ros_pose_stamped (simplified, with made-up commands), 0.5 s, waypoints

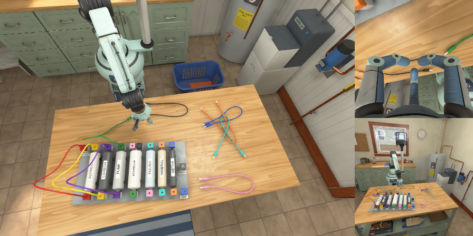R 468 147 106, -9 11 -99, -81 -58 1, 20, tips 0 -18 132, 16 9 133, -15 10 132. Base. Camera 883 208 937, -43 12 -90, 18 98 4
pose: {position: {x: 0.4680, y: 0.1471, z: 0.1061}, orientation: {x: -0.888, y: 0.455, z: 0.066, w: 0.029}}
gripper: {position: 0.0198}
thumb: {thumb_x: 0.0000, thumb_y: -0.0178, thumb_z: 0.1325}
index: {index_x: 0.0158, index_y: 0.0088, index_z: 0.1326}
middle: {middle_x: -0.0150, middle_y: 0.0096, middle_z: 0.1321}
base: {forward: 0.0000, left: 0.0000, turn_left: 0.000}

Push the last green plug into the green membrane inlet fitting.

pose: {position: {x: 0.4680, y: 0.1478, z: 0.1060}, orientation: {x: -0.888, y: 0.455, z: 0.066, w: 0.028}}
gripper: {position: 0.0206}
thumb: {thumb_x: 0.0000, thumb_y: -0.0186, thumb_z: 0.1330}
index: {index_x: 0.0164, index_y: 0.0084, index_z: 0.1324}
middle: {middle_x: -0.0152, middle_y: 0.0096, middle_z: 0.1320}
base: {forward: 0.0000, left: -0.0084, turn_left: 0.000}
